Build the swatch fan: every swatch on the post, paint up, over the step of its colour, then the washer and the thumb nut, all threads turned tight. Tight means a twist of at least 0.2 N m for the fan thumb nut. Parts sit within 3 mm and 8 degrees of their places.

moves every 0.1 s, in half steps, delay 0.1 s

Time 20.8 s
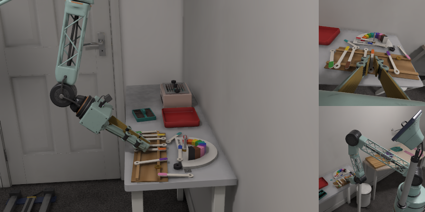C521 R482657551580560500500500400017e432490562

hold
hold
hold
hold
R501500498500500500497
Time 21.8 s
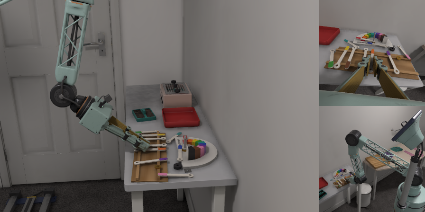C521 R482658551580560500500500400010e432491562

R504480500501492498500
R513468501501484498500
R521462502501476498500
R531458505502468496500
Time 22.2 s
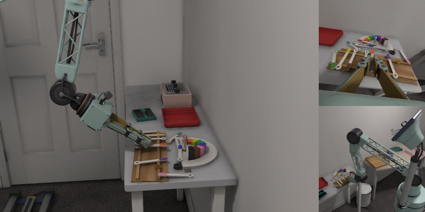C521 R484653551580559506508499400010e433487558

R539462506503462497500
R545470506504458495500
R548472505504458495500
R550476506506458496500
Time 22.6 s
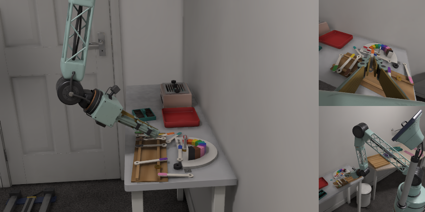C521 R492645552578557527533499406010e440480539

R552478505506456496500
R552480505506456496500
R554482506506456496500
R555484504506456496500
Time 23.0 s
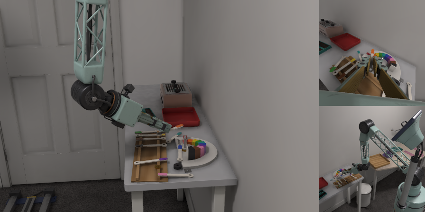C521 R503641554568554549559499419010e446477515

R556488502508456497500
R555492504507458499500
R553496503505458498500
R549502502503462497500
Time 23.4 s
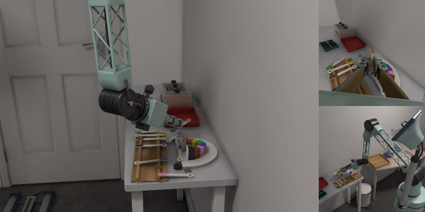C521 R515639556551551569580500440010e451479496

R541510496503466497500
R528510497503474497500
R517508496503484499500
R507506499
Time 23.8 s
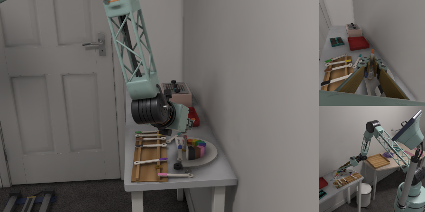C521 R522641555535549580592500460010e455486486

hold
R500500500
hold
hold
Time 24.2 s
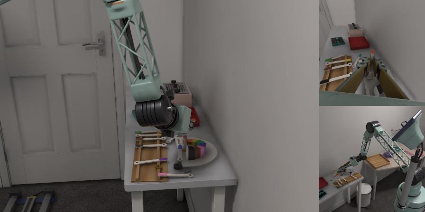C521 R523641555534548581592500461010e456488485

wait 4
R502504501501498498500
R502508501
R501512498
R498512499
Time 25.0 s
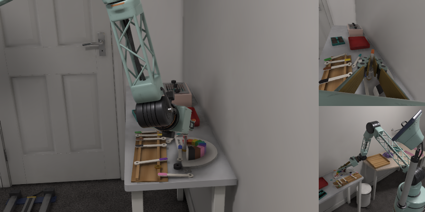C521 R523642555534548581592499462010e457489485

R499512497
R499516497
R499514497
R499514497
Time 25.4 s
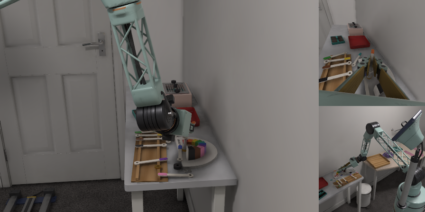C521 R523644555534548581592499462010e458492485

R499508497
hold
hold
hold
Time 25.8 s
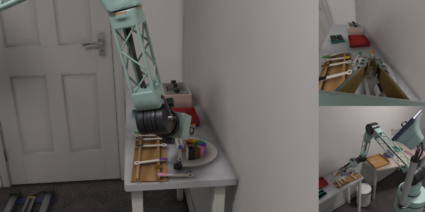C521 R523647555534547581592499462010e459494485

R501518503486500507500
R501534507473500512500
R502536505479500508500
R502530501
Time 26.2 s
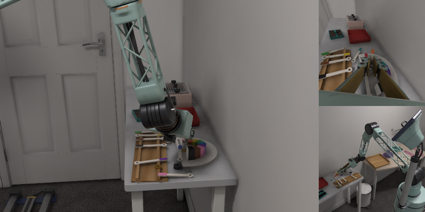C521 R523651556531558576593500462010e458492488

R500522500
R500510500500500500507
hold
hold
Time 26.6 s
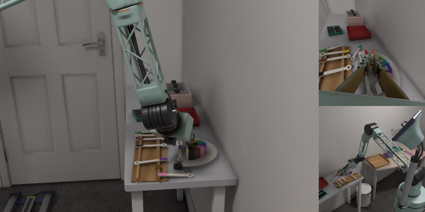C521 R523655556530559575593500462015e458494490

hold
hold
R500502500
hold
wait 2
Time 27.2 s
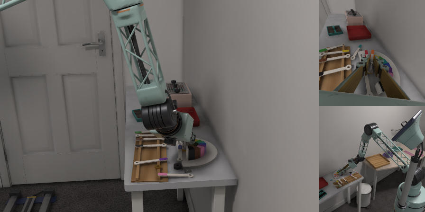C521 R523655556530559575593500462018e458494490

R497490492
R493478482
R485460465
R480448455500502500500
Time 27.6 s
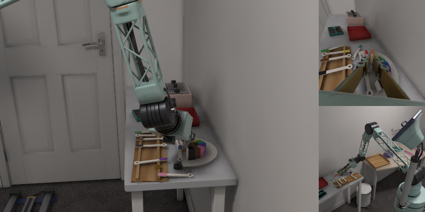C521 R523653554531559575592500462018e458492489

R473440456500506500500
R468440469500512500500
R463452495501522503500
R457468519501528503500
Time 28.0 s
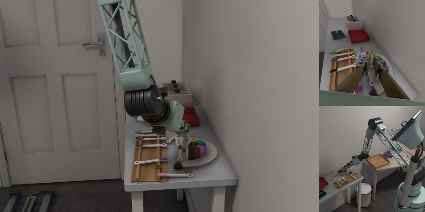C521 R516640545537559572589499455018e451479483

R452488536502532501500
R451498542502534501500
R450508546499536502500
R451514548499538502500
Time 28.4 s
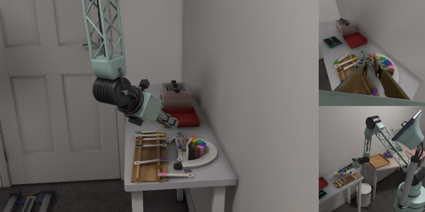C521 R506637552553558562575501434018e446471495

R452516547498538499500
R454518546498536499500
R456520546498536499500
R457522545498536499500
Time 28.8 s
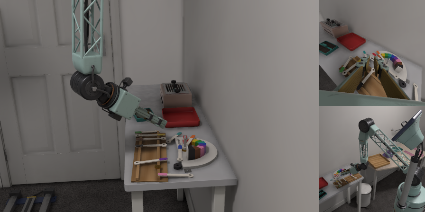C521 R496640562567559545556501417018e441472520

R459524544498536499500
R459522544498536499500
R461524546496538498500
R461528546496538498500
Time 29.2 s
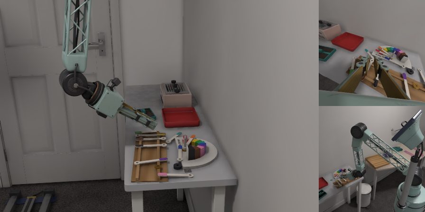C521 R487645571576559528533501406018e432476548

R463530545496538498500
R467532540498536499500
R472530536498532499500
R483526525498524499500
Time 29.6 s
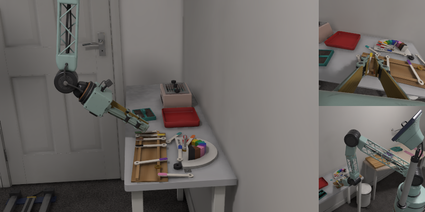C521 R480651579580559507509501400018e418482574

R491516516498514499500
hold
hold
R500500500
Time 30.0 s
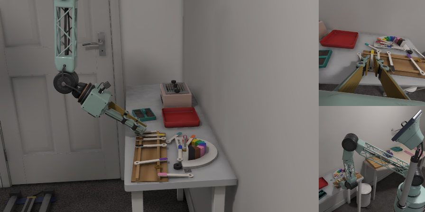C521 R478654582581559500500500400018e411486584

hold
R500504500
R504512502
R506518501
R506516501
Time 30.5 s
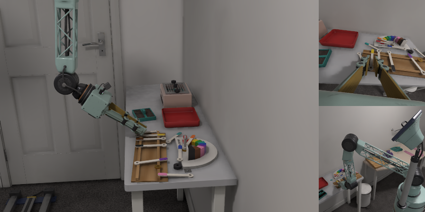C521 R478656582581559500500500400018e412487584

R504508502
R502504501
hold
R500502500500500500491
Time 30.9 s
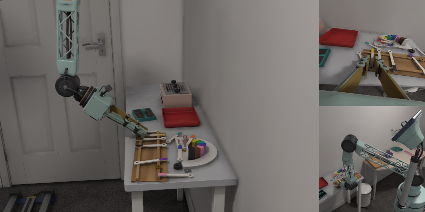C521 R479657582581559500500500400018e413490585

hold
hold
R500500500
hold
